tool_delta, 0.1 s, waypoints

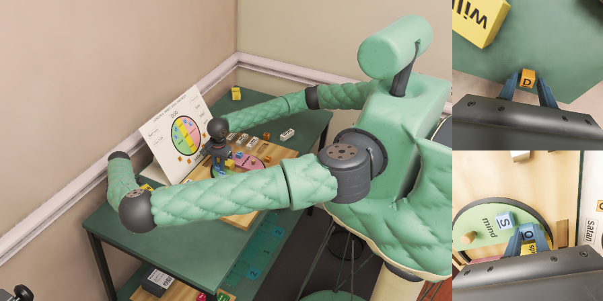R -37 1178 1371, 0 100 0, -87 0 49, 24. L -444 1208 1209, -19 98 7, -34 0 -94, 40. Base. Camera 1236, 0 62 78, 100 0 0

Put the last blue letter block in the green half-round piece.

R500500502500500501476 L500500502500500500500 B500500500
